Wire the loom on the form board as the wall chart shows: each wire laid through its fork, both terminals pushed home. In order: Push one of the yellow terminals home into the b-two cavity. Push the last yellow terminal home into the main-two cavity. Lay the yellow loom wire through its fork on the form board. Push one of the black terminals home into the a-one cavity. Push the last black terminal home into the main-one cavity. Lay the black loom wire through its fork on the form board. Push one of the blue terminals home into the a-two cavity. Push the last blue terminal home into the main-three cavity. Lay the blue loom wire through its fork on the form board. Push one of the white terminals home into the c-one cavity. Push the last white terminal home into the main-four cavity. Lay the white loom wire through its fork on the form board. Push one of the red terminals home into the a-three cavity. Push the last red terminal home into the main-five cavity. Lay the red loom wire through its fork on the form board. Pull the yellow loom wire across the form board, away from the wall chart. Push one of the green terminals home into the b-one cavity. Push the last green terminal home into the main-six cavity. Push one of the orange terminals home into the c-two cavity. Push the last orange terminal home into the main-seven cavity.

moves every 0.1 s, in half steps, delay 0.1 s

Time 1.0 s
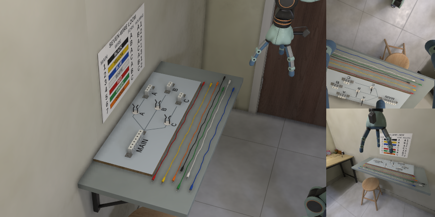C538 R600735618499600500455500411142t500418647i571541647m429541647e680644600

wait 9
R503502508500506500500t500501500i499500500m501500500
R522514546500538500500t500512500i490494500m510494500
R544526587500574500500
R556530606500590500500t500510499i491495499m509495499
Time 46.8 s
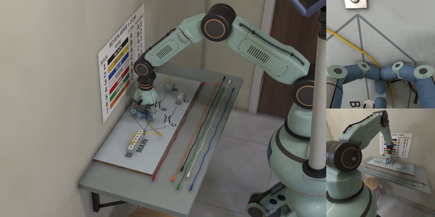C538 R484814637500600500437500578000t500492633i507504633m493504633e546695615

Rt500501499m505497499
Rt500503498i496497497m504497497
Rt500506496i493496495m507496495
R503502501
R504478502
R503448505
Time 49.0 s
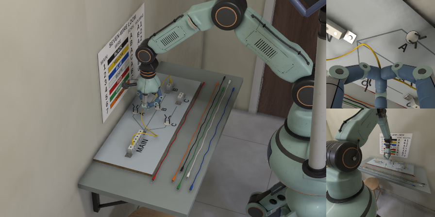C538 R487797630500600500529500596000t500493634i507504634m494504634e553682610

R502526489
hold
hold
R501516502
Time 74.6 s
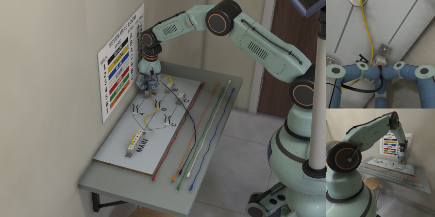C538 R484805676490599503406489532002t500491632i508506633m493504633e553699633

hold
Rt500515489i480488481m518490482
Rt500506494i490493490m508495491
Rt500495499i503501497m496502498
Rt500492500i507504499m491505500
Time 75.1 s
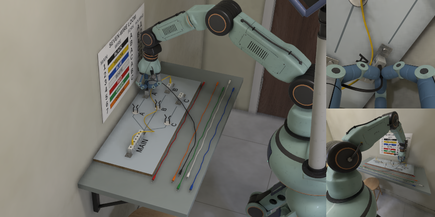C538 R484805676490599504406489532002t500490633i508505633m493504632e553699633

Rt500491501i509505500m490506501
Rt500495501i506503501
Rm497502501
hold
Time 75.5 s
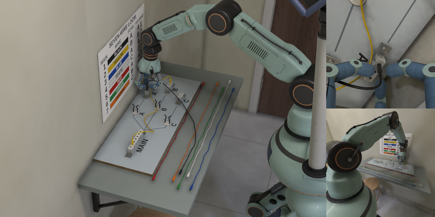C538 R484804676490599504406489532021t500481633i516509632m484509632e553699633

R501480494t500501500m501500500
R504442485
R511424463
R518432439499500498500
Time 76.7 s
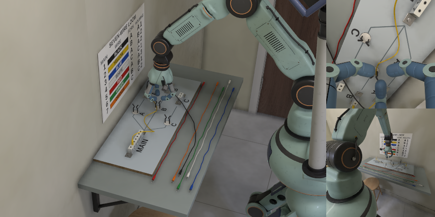C538 R498787629494600503406493533020t500482633i516509632m485509633e564670609

R532500388
R532500385499500496500
R532502385498500494500
R532502385
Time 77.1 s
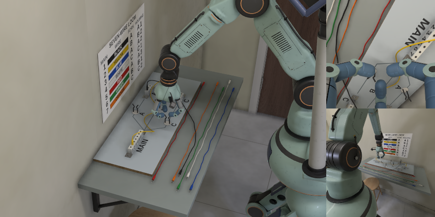C538 R505787604496600502406496533020t500482633i516509632m485509633e568664598

R532502388498500497500
R532502388497502495500
R530518396
R526542407498500497500
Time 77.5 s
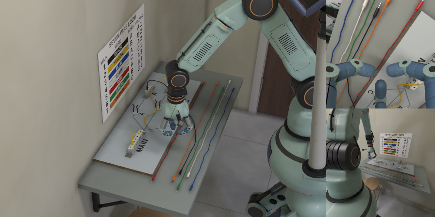C538 R513788579499600501406498533020t500482633i516509632m485509633e570661588

R521568422
R517590437
R512576458
R505536482
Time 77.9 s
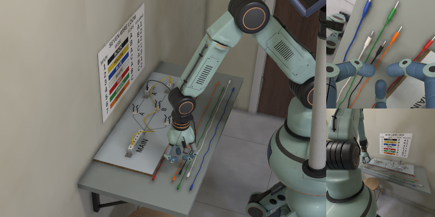C538 R518804563501600501406500533020t500482633i516509632m485509633e563667579

R502508496
hold
hold
R498528501
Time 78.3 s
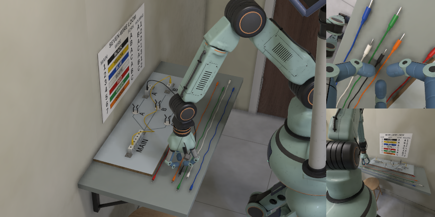C538 R518806562500600500406500533020t500482633i516509632m485509633e560670578

R499554503
R501552502
R500532500
R500516500
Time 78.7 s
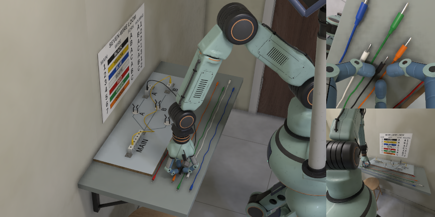C538 R518816562500600500406500533020t500482633i516509632m485509633e555675577

hold
Rt500499500
hold
Rt500504500i496498500m504497500
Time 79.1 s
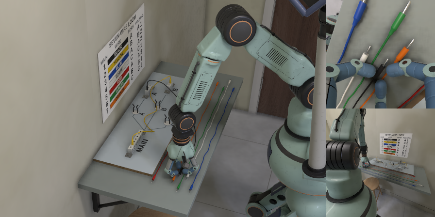C538 R518817562500600500406500533020t500483632i516509632m485509633e554677576

hold
Rt500504500i496498500m504497500
Rt500504500i496498500m504497500
Rt500504500i496498500m505498500
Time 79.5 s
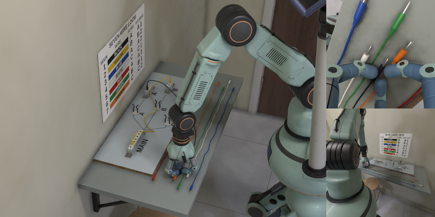C538 R518817562500600500406500533011t500487632i512507632m489506633e554677576

Rt500499500i501500500m502499500
Rt500502499i497497498m503498498
Rt500505497i494496496m506496495
Rt500504498m505497496
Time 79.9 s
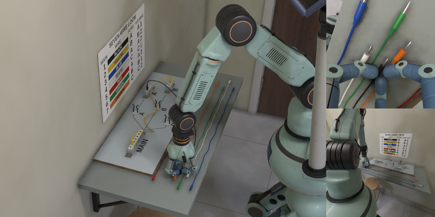C538 R518817562500600500406500533008t500487633i511507633m491506633e554677576

R500504500i496496497
R500508500
R500508500t500504498i498496498
R500506500500502500500t500505498i497496497m505496496
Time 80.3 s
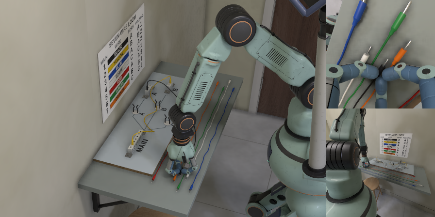C538 R518817562500600500406500533006t500488632i508507631m492506633e554677576

R498492501502506499500i497495497
R496480501503516498500t500505497m506495495
R491478501506536491500t500505497m505496496
R486482505510558486500t500504498i499496499m504496497
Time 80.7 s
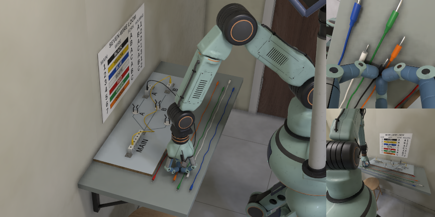C538 R517814562502600502410501543006t500488633i507507631m492506633e555676576

R480488506513572484500
R477492506514580481500t500505497i498496498m504496496
R477492506516582481500i497496497m505496496
R478492508522584482500t500506496m505495495
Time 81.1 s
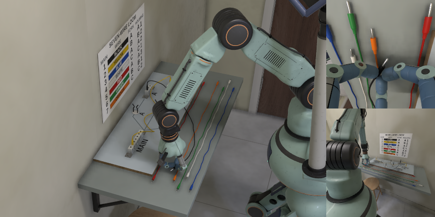C538 R514812564518598505447505585005t500488633i507507632m492506633e552680576

R478494508527582483500
R478496508530578484500
R480498506527568486500
R480504506523556487500
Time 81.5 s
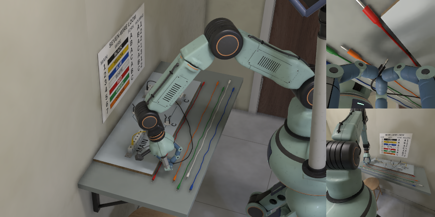C538 R509810565535593509505489599005t500488633i507507631m492506633e546688576

R483514507514536493500
R483522507508518497500
R483516507t500505497i498496498m504496496
R482506505t500504498i499496499
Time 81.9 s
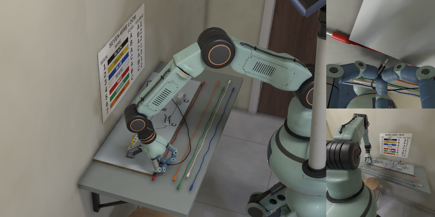C538 R505813567541591508528479594005t500488633i507507631m492506633e541696576

R482500503499498506500
R480496499496498512500i499496498
R483492500494494523500t500505497m504496497
R486490500494492533500m504496497
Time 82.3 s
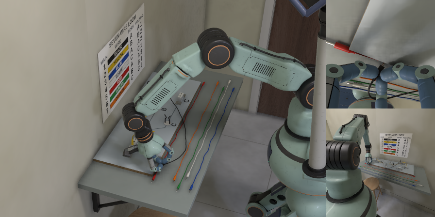C538 R501813567535593507528482594004t500488633i506504631m492506632e541697577

R491488504492490537500
R491486508490488538500m504495496
R489488512491490533500m505495496
R489486512493492525500t500503498i500501501m503496497
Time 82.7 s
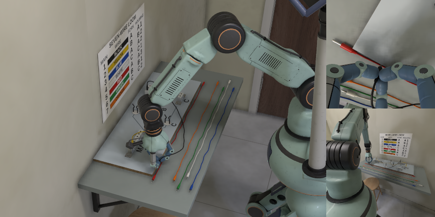C538 R498810568508600503523496597003t500488633i506503630m492507633e548685579

R493466507496496512500
R498448501
R501462497
R500488500500500500500i499499499m504497497
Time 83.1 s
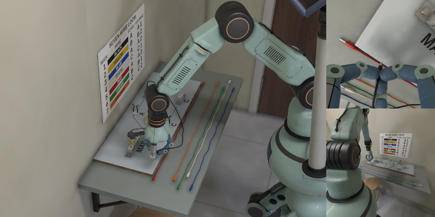C538 R497803569500600500521500598003t500489632i507504631m492506633e553677582

R498500501t500503498m504496497
Ri498499499
R500492500
R500452500500494500500
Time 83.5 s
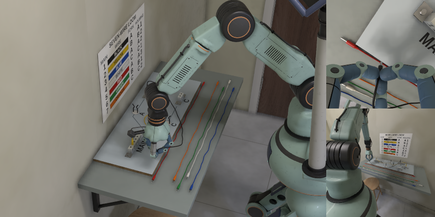C538 R497802569500600500521500598003t500489632i507504631m492506633e554676582

R500410500501486502500
R501398502504468502500
R501402504505446504500t500504498i498499498m505496496
R500410507508428504500i497498498m506495496
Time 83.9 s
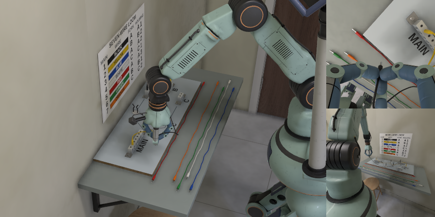C538 R497783570498600502502498600003t500489632i507504631m492506633e562668582

R501416509509418506500t500505497i496498497m506495495
R500416510510412508500
R500416510510410508500m506495495
R498416508510410508500
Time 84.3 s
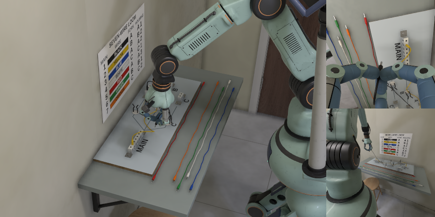C538 R497764572489599505442490581002t500490632i507504631m493506633e574659584

R498420508509414506500
R487428506509422506500
R471442501509432506500
R440474491505454504500
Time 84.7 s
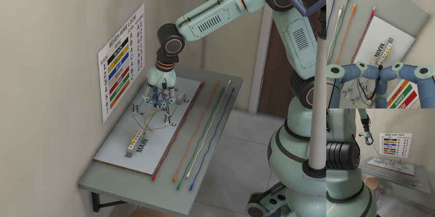C538 R494747573481598503407481531002t500490632i507504631m492506633e585653586

R410504482501478502500
R389522477500492500500
R385528475
R384530473
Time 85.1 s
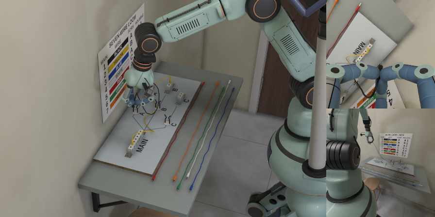C538 R474748569480598501403480515002t500489632i507504631m492506633e571661584

R385534475
R402544485
R426558498
R461574517
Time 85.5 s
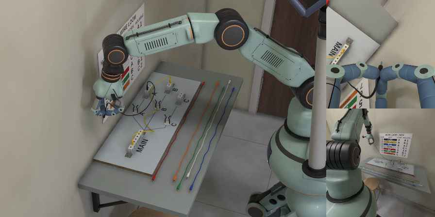C538 R451756565481598501403481515002t500490632i507504631m492506633e550681579

R495588535501498502500
R522586546502486499500
R541576549501470494500
R563556552503448486500
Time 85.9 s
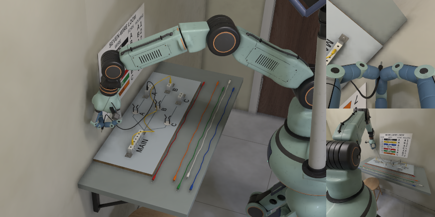C538 R452775572482598501402482507002t500490632i507504631m492506633e545688582

R576538547505432479500
R579534540505430479500
R573540535505438482500
R555552520504458488500
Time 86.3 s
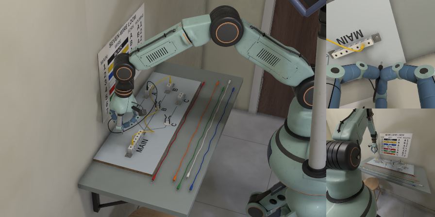C538 R468784582495600499409495460002t500489632i507504631m492506633e548684588

R535558505503480493500
R519540499
R506512498501498497500
R500500500
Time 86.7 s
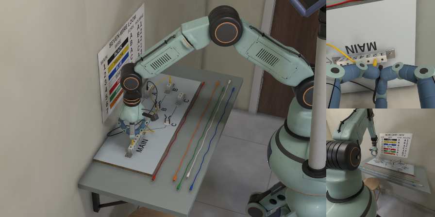C538 R475794584500600500415500447002t500489632i507504631m492506633e548684589

hold
hold
R494518502
R488534504
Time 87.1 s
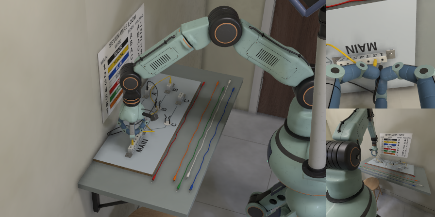C538 R475794584500600500416500446002t500490632i507504631m492506633e548684588

R486536505
R486530505
R491522504
R494516502
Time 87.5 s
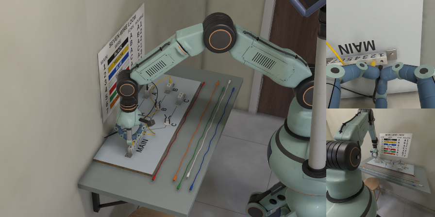C538 R472801585500600500416500447002t500490632i507504631m492506633e544690589

R498510497
R502510492
hold
R501508494
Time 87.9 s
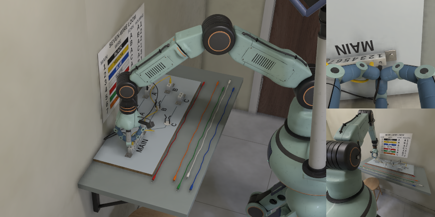C538 R472803584500600500416500446003t500490632i507504631m492506633e543692589

hold
hold
hold
R503514501t500506497i494496496m508494493
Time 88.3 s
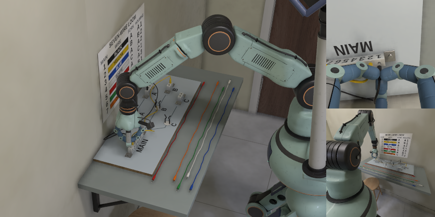C538 R471803584500600500416500446002t500490632i507504631m493506633e543692588

R504520499t500511493i488493490m515490487
R504528499t500516489i483490484m520487480
R503534498i482489483
R502532499
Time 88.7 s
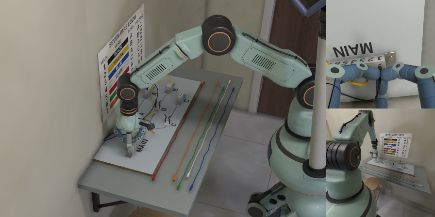C538 R472804584499600500416499446003t500490631i507505630m492506632e543692588

hold
hold
hold
hold
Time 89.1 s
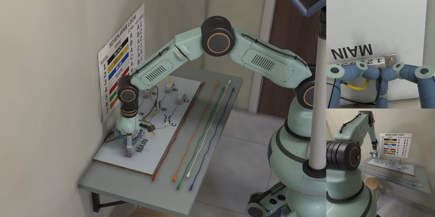C538 R472806584500600500416500446003t500490631i507505631m493506632e542693588

R500520500
R500522500
R500522500
hold
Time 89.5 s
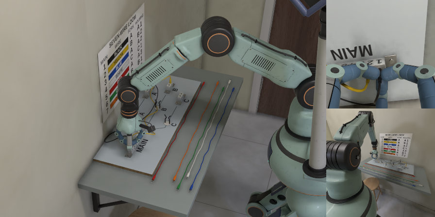C538 R472807584500600500416500446003t500490632i507505631m493506632e542693588

hold
R498504501
R498496501
R500496500
R500496500
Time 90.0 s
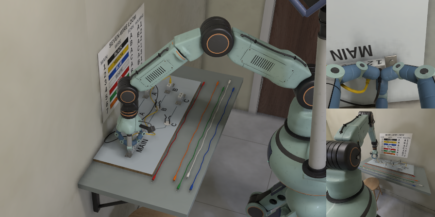C538 R472807584500600500416500446003t500490632i507505631m493506632e542693588

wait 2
Rt500514489i484490484m518487482
Rt500505494i493495492m508493491
Rt500495499i505502499m495500498
Rt500491500i510505501m491503500
Rt500491501i511506502m489504501
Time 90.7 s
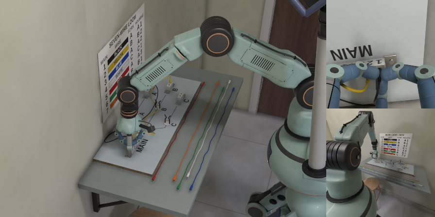C538 R472806584500600500416500446004t500488632i507504630m493506632e542693588

Rt500493501i507504502
Rt500496501m497502501
Rt500500501
R499484503t500502500m501500500
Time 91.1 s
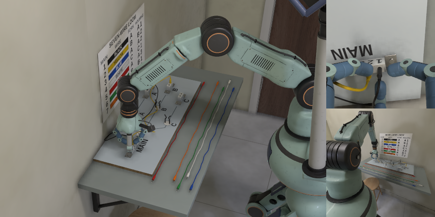C538 R472806584500600500416500446025t500479633i517510632m483510633e542693588

R501450504i499500500
R501430516500504500500
R504430534500508500500
R506442554500520500500
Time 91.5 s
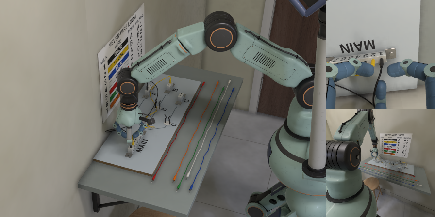C538 R472797585500600500415500447023t500481633i517510632m483510633e545688589

R509462572500536500500
R510480585500554500500
R512492594502570499500
R510500595502572499500
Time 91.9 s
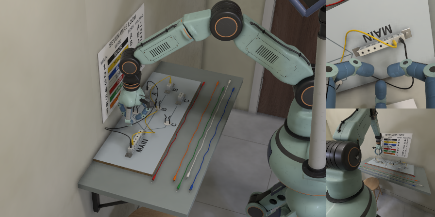C538 R474788601499600500404499472022t500481633i516510632m483510633e550682596

R511502597500570500500
R511500597500558500500
R511500600502538499500
R509500576502522499500
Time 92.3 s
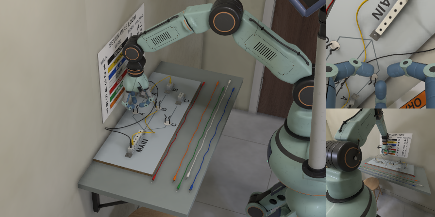C538 R476787622500600500403500523022t500481633i516510632m483510633e551684606

R503500537
hold
hold
hold
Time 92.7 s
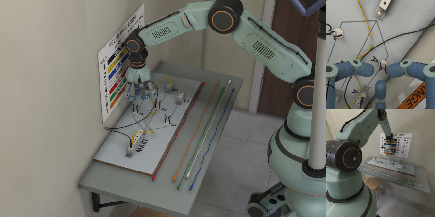C538 R477788632500600500406500533022t500481633i516510632m483510633e551685611

hold
R519524514500518500500
R535548527500534500500
R540556530500538500500
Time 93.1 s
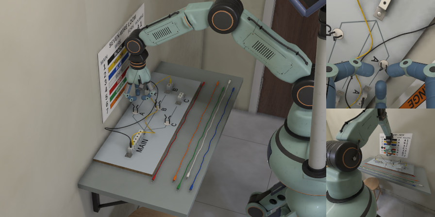C538 R479790633500600500407500538022t500481633i516510632m483510633e551685611

R535556527500534500500
R523558516500524500500
R511558509500512500500
R505556504500504500500
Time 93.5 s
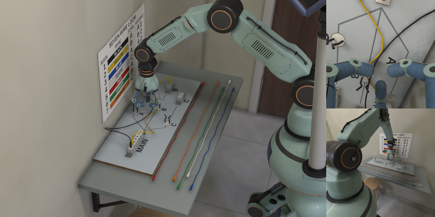C538 R486802639500600500419500559022t500481633i516510632m483510633e551688615

R503550501
R500538500501500502500
R500528500
R500518500
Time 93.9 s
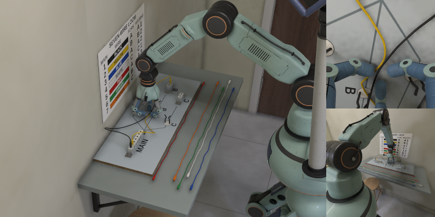C538 R486813639500600500421500561022t500481633i516510632m483510633e548693617

hold
hold
Rt500504500i496497500m504498500
hold
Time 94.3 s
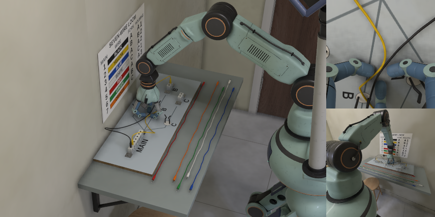C538 R487815639500600500421500561022t500481632i516510632m484510632e547695617

Rt500504500
Rt500504501i496498501m503498501
Rm503498501
Rt500504501i496498501m504498501
